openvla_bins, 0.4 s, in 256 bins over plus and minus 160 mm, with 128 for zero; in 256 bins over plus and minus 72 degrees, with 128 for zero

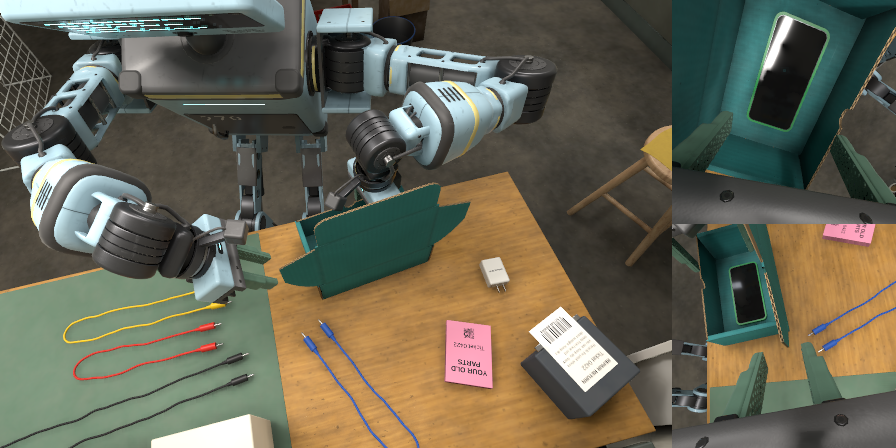R -111 72 616, 57 26 78, 32 80 -50, 35. L 72 -18 764, 7 50 87, -44 -76 47, 98. Base. Camera 763, -7 -49 -87

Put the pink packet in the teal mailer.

128 128 128 128 128 128 81 200 90 128 126 117 107 226 128 128 128
